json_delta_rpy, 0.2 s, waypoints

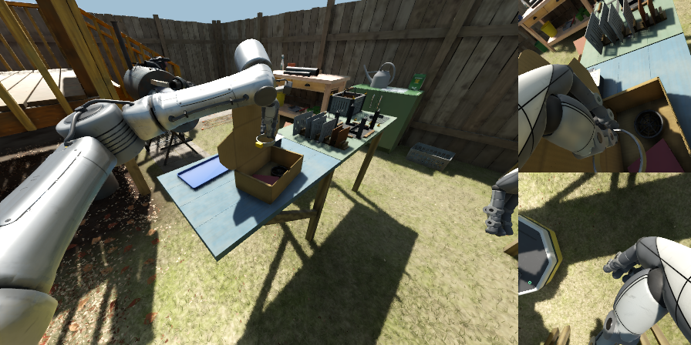R 340 -522 184, -79 16 -59, 60 3 -80, 104, tips 9 -10 133, 25 112 135, 7 113 135, -11 113 131. L 706 -41 222, -1 1 -100, -94 34 1, 0, tips 17 -42 134, 25 -55 136, 7 -57 135, -11 -51 132. Base. Head 0 36. Camera 142 -4 458, 81 0 -58, 0 -100 0

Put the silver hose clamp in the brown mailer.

{"right": {"position": {"x": 0.0, "y": 1.3, "z": 0.7}, "rotation": {"roll": 0.0, "pitch": 0.1, "yaw": 0.0}, "thumb": {"thumb_x": 0.0, "thumb_y": 0.1, "thumb_z": 0.0}, "index": {"index_x": 0.0, "index_y": -0.1, "index_z": 0.0}, "middle": {"middle_x": 0.0, "middle_y": -0.1, "middle_z": 0.0}, "ring": {"ring_x": 0.0, "ring_y": -0.1, "ring_z": 0.0}}, "left": {"position": {"x": 5.4, "y": -1.9, "z": -56.6}, "rotation": {"roll": -0.5, "pitch": -0.3, "yaw": -0.4}, "thumb": {"thumb_x": -1.0, "thumb_y": -9.0, "thumb_z": -3.0}, "index": {"index_x": -1.1, "index_y": 5.1, "index_z": -1.9}, "middle": {"middle_x": -0.1, "middle_y": 1.4, "middle_z": -0.5}, "ring": {"ring_x": 0.0, "ring_y": -0.8, "ring_z": 0.0}}, "head": {"pan": -0.1, "tilt": 0.0}}
